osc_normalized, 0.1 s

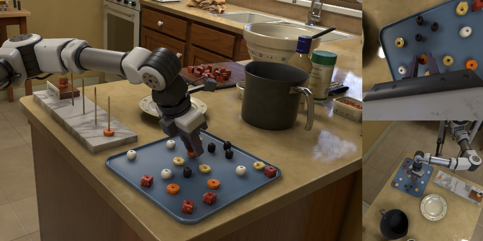R 758 -173 32, 46 -6 -88, -12 -99 0, 23. Camera 142 -720 466, 66 63 -41, 71 -70 7

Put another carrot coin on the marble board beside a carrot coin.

[-0.022, 0.053, 0.092, 0.000, 0.000, 0.000, 1.00]
